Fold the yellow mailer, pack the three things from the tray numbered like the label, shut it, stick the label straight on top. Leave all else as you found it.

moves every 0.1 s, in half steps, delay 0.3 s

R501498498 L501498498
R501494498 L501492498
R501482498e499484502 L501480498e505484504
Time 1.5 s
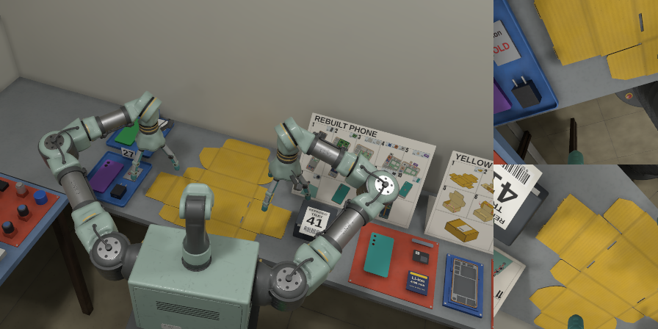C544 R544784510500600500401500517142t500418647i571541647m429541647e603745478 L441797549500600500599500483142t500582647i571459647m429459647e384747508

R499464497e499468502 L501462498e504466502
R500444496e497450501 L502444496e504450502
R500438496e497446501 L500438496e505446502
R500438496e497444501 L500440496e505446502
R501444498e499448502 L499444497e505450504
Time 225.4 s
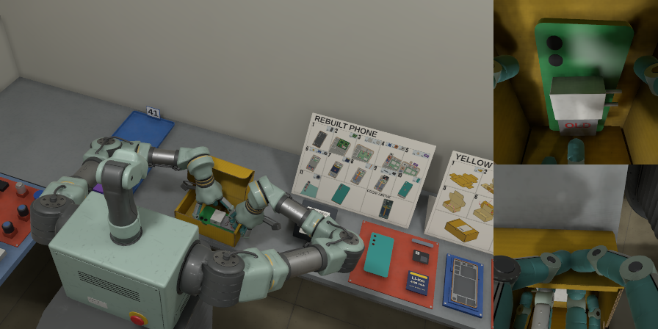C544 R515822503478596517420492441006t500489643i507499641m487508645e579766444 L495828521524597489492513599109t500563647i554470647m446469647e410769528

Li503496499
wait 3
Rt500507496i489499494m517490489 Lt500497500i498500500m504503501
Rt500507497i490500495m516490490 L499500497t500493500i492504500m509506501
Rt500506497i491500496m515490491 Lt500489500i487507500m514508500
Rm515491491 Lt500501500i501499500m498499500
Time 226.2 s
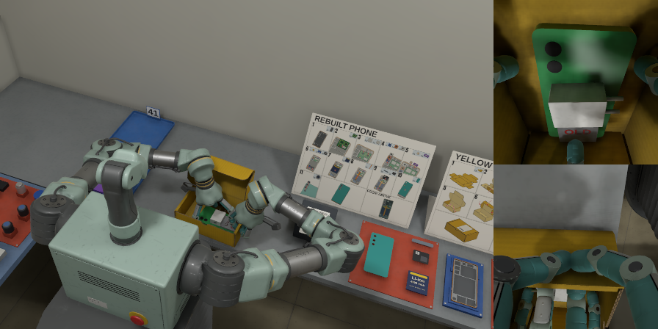C544 R515822503478596517420492441006t500489643i507499641m487508645e579766444 L495830521523597489491513599109t500563647i554470647m446468646e411770528

Ri492501496 Lt500503500i499500500m500500499
Rt500505497 L498498499t500499500i496502500m504502500
Rm514491492 Lt500491500i489507499m512507499
Lt500490499i490506499
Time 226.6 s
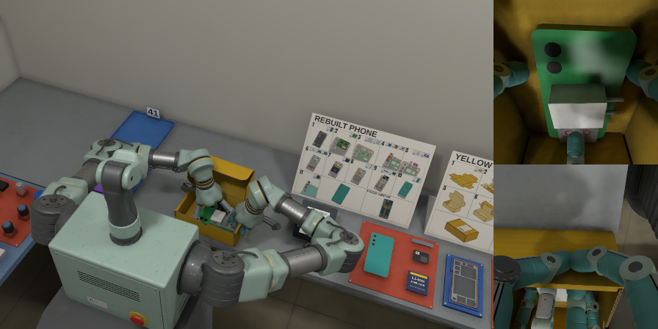C544 R515822503478596517420492441006t500489643i507499641m487508645e579766444 L495830521523597489491513599091t500556647i546474647m455474647e411770528

Rt500505498 L498498499t500500499i506497500m494497500
Ri493501497 L498498499t500499500i507496501m492496501
Li507496500m493496500
Lt500499500
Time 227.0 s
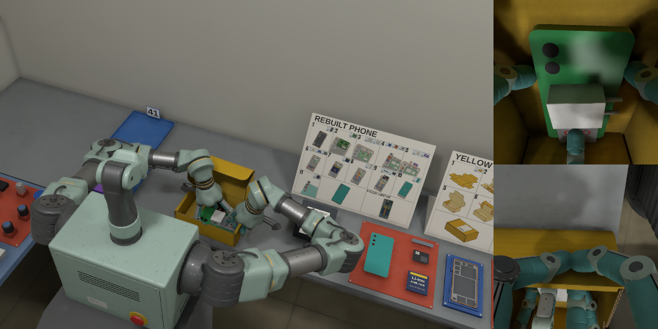C544 R515822503478596517420492441007t500489643i507499641m487508645e579766444 L495830521523597490491513599081t500554647i540477646m460477646e410770528

L498500499i504498500
Lt500498500i497502500m503501500
Lt500493500i491506500m509505500
Lt500488499i484510498m515508498
Lt500488499i485509498m514508498
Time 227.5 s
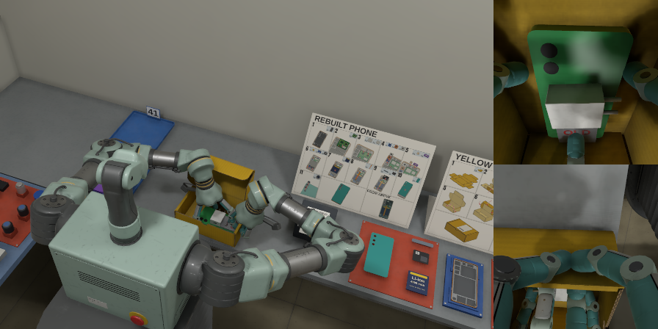C544 R515822503478596517420492441007t500489643i507499641m487508645e579766444 L495830521524597489491513599090t500553646i546473646m454474647e410770528

L500498500t500487499i487509498m510506498
Lt500490499i491509499m502501500
L500498500t500493499i494508499m497499501
Lt500495499i496508499m494497501
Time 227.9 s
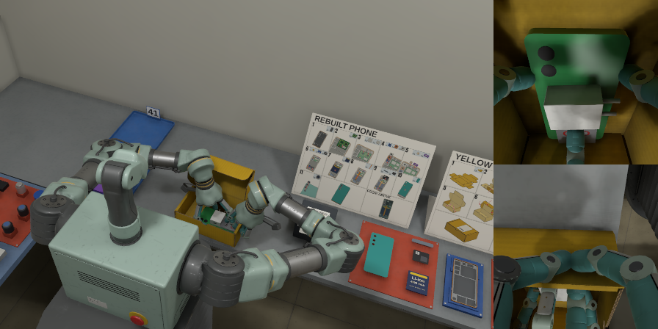C544 R515822503478596517420492441007t500489643i507499641m487508645e579766444 L495830521523597489491513599075t500549646i540476646m465480646e410770528

Lt500496500i497507500m494497501
L498500499t500497500i498506500m495497501
L495500502t500496500i497507500m498499501
L488500503t500493500i493509499m502501500
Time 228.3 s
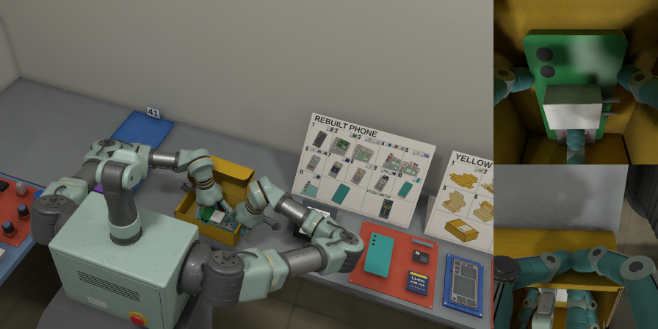C544 R515822503478596517420492441007t500489643i507499641m487508645e579766444 L495830521523597490491513599072t500548646i539474646m468481646e411770528

L480500506t500491499i491510498m505503499
L474500508i492511498m505503499
L473500507t500493499i494510499m502501499
L473500507t500495499i496509499m498499500
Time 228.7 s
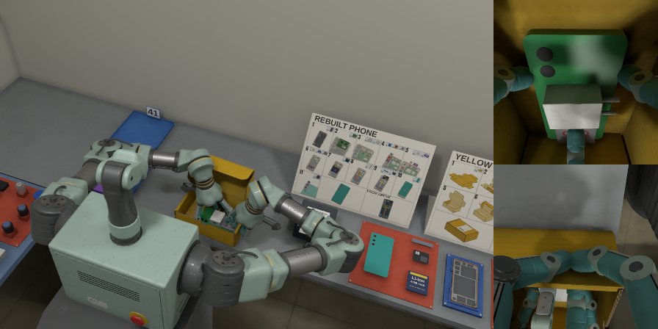C544 R515822503478596518420492441007t500489643i507499641m487508645e579766444 L495830521524597489491513599075t500548647i540474647m464479647e410770528

L478500505t500496500i498508500m496497501
L483498503t500497500i499507500m495497501
hold
Lt500495500i497508500m499500500
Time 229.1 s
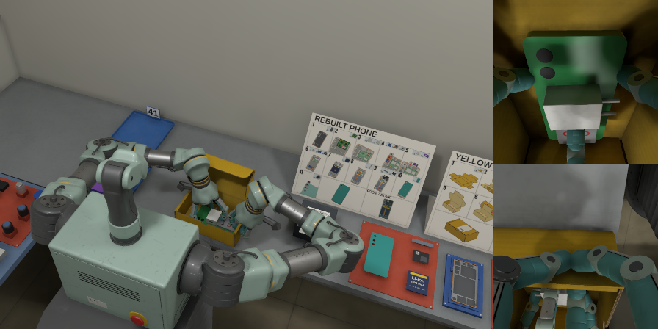C544 R515822503478596517420492441007t500489643i507499641m487508645e579766444 L491830523524597490491513599072t500548647i539474646m468481645e407770528

Lt500492499i494510499m504502499
Lt500491499i492512498m506504499
Lt500495500i496506500m502501500
Lt500501500i501500500m497498501
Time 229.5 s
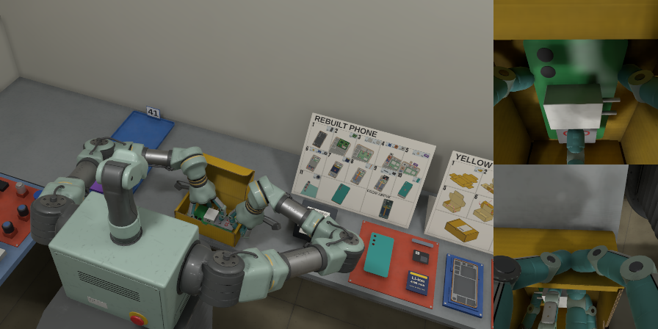C544 R515822503478596517420492441007t500489643i507499641m487508645e579766444 L489830523524597490491513599076t500548647i540474647m463479646e405770528

Li501499500m495497501
Lt500501500i501500500
L498498499
Lt500502500i502500500m497499500
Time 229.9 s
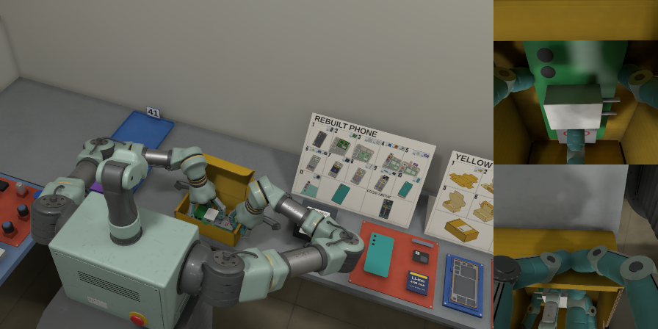C544 R515822503478596517420492441007t500489643i507499641m487508645e579766444 L489830523524597490491513599074t500548647i539474647m466481646e405770528

Lt500503500i503500500m497498500
Lt500504500i503500500
Li503500500m499499500
hold
Lt500505500i505498500m498499500
hold
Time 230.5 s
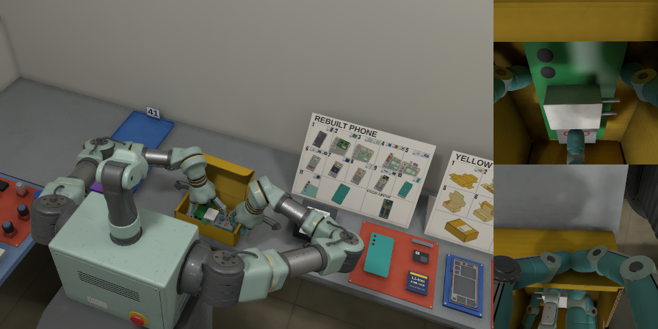C544 R515822503478596517420492441007t500489643i507499641m487508645e579766444 L489830523524597490491513599082t500552647i542473647m460477647e405770528

Lt500504500i505498500m498499500
Li504498500
L498498499t500504500i507498500m494496500
Lt500504500
L498496499t500506500i509498500m493496500
Lt500502500
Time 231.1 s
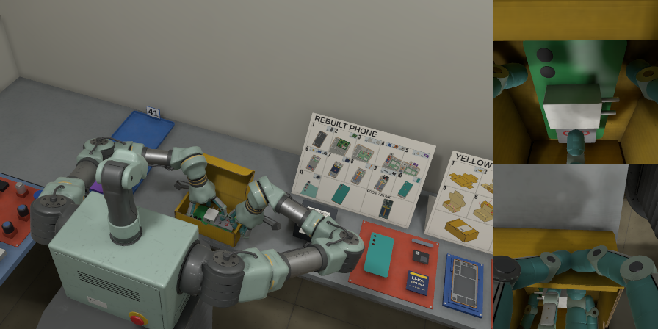C544 R515822503478596517420492441007t500489643i507499641m487508645e579766444 L489830524524597490491513599089t500556647i545471646m459476647e405770528

Lt500499500i507499500
hold
L497488497i503500500
L497472497i502501499
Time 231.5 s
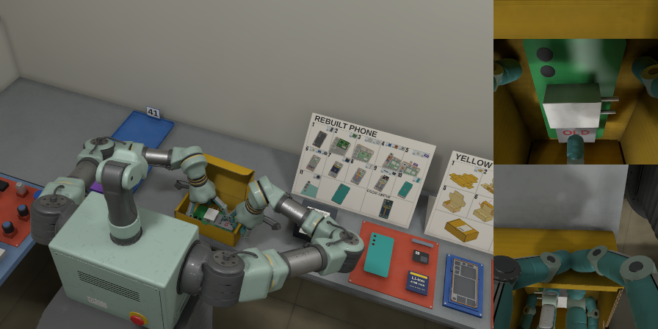C544 R515822503478596517420492441007t500489643i507499641m487508645e579766444 L489830524523597489491513599101t500561647i551470647m452472647e405769528

Rt500504498i494502498m512492493 L497446497t500498500i500500499m501501500
Rt500503499i495502499m511493494 L499422497t500494500i494502500m506503500
Rt500502499i497502499m510494495 L495410491498500499500t500490500i489504501m510506500
Rt500499501i502505502m505496498 L489408484496498498500t500501500i498500500m498499500
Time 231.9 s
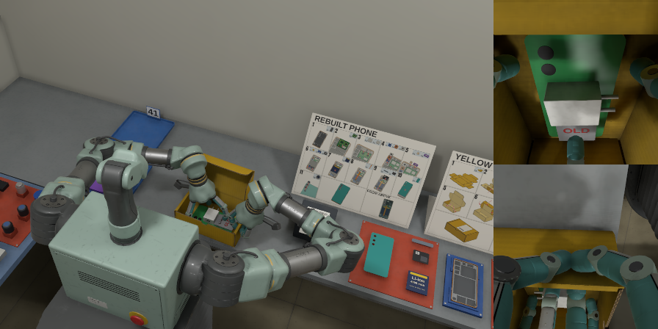C544 R515822503478596517420492441007t500489643i507499641m487508645e579766444 L489829524523597489491513599102t500559647i554471647m451471647e405769529

Rt500493502i509509504m498501500 L476422465493496497500t500504500
Rt500491503i511510505m495502501 L460440443487492494500
Rt500488503i512511504m493504501 L446456430483490490500
Rt500493501i507506502m494503501 L436464432477488488500
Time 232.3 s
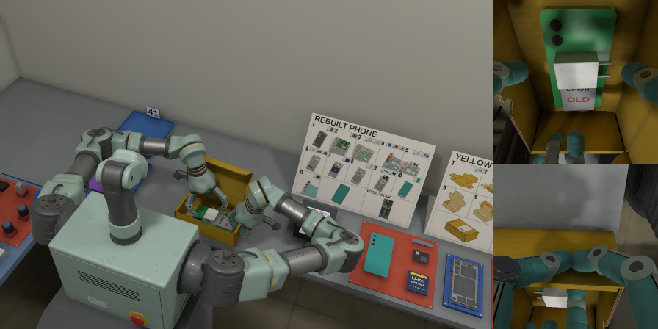C544 R515822503478596517420492441008t500488644i508500642m487509646e579766444 L489815522524596489491514599088t500553647i547474647m457475647e404761531

Rt500494500i506504500m494503500 L432468456471486482500t500499500i499500500m501500500
Ri503502500m497502500 L431472489460480478500m501500500
Rt500496500i504502500m496502500 L429476521451474472500t500497500i496502500m503502500
L427478542446472469500t500493500i492505500m507504500
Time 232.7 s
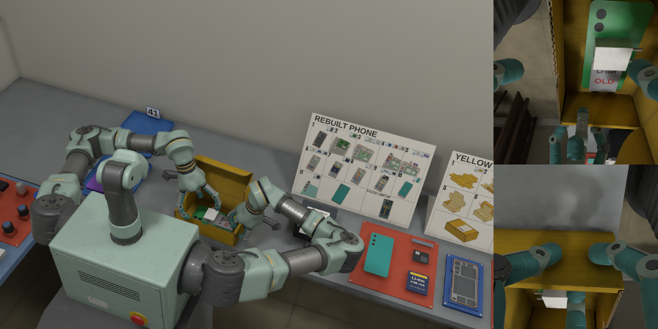C544 R515822503477596517420492441030t500476647i520512647m480512647e579766444 L481806512529594482487522597098t500557647i550472646m451472647e395761531

R502484496t500495500i505503500m496502500 L426478552444470468500t500499500i497501500m502501500
R509460491 L426476557444470468500t500495500i493504500m507504500
R519440487500498500500t500495500i505503500m495503500 L433476558445470467500t500502500i500500501m500501500
R530436487500496500500 L445476559447470467500t500501500i502499500m498499500
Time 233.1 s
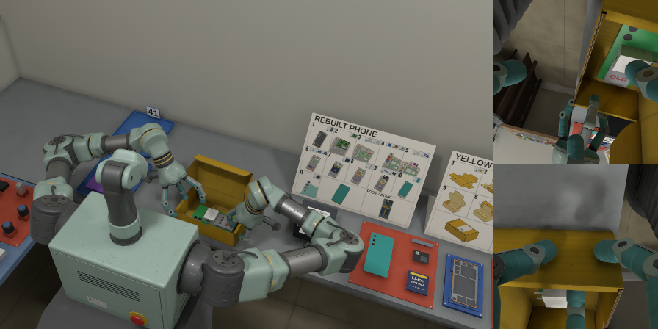C544 R515822503477596517420492441040t500472647i524514647m476514647e579766444 L470802513546582465480548585091t500554647i546474646m454473647e375769525

R550448492499492502500t500495500i504502500m495503500 L464476561450472469500t500500499i502499500m498499500
R577468499497484503500t500497500 L487474564455476473500t500499500
R593486513497478503500t500495500i504502500m496502500 L506472566461480478500t500499500i497502500m503501500
R594496529497476503500i503502500 L524472568465482480500t500495500i492505499m508504499
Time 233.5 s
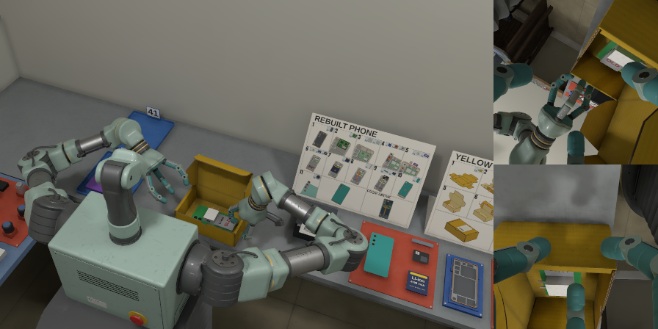C544 R517816502477596517420492440050t500467647i529517647m472516647e581762442 L460798521564561453478573565085t500552647i543475647m457475647e360776517

R576502550495474502500t500495500i505503500m496502500 L533470569465482480500t500498500i498501500m502501500
R559504570495474502500m497502500 L536470571465482480500t500492499i493504499m507504499
R541504589495474502500t500495500i505503500m495503500 L535470573465480480500t500499500i502499500m498499500
R532506600497474503500i503502500 L536472571467480481500
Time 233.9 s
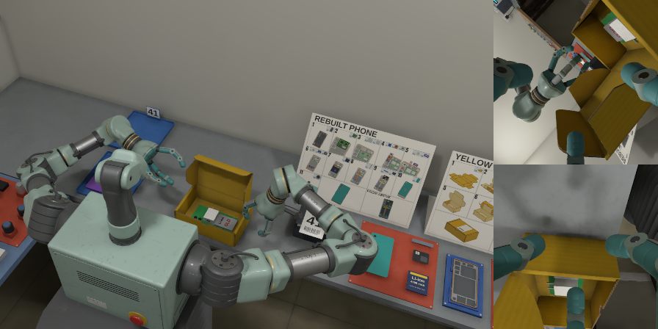C544 R531811503474596513427490432061t500461647i533519647m467519647e584757436 L459793534579535450484591538082t500551647i541476646m458476647e361780515

R524506603497474503500t500495500i504503500m495503500 L536472571467480481500t500501501i503498501m498499501
R512508600497474503500i503502500 L537470569468480479500
R493510589497476503500t500495500i505503500m496503500 L530474555472484483500t500499500
R472512577497480501500 L518482532483490488500
